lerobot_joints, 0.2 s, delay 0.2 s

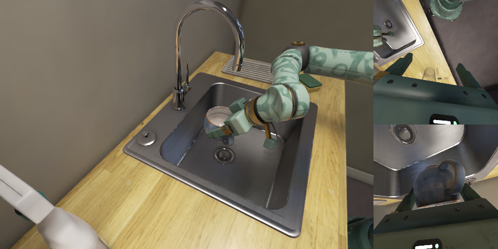R joints 66 71 -57 121 90 -135 151, 479 -465 232, 32 -59 -74, 88 47 1, 94. L joints 151 -7 -99 56 -88 133 -163, 406 -69 539, 0 0 -100, 0 100 0, 110. Torso joints 278. Camera 735 -107 649, -27 -66 -70, -93 38 0
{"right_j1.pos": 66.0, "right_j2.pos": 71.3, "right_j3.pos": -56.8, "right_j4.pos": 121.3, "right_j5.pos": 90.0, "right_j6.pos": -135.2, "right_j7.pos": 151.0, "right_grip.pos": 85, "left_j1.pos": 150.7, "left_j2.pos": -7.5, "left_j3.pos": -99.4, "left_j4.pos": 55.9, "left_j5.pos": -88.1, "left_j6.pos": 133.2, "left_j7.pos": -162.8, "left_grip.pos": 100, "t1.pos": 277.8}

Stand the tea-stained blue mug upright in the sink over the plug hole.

{"right_j1.pos": 52.3, "right_j2.pos": 80.6, "right_j3.pos": -60.0, "right_j4.pos": 124.6, "right_j5.pos": 70.9, "right_j6.pos": -112.8, "right_j7.pos": 145.8, "right_grip.pos": 76, "left_j1.pos": 150.7, "left_j2.pos": -7.4, "left_j3.pos": -99.4, "left_j4.pos": 56.0, "left_j5.pos": -88.2, "left_j6.pos": 133.1, "left_j7.pos": -162.7, "left_grip.pos": 100, "t1.pos": 277.8}
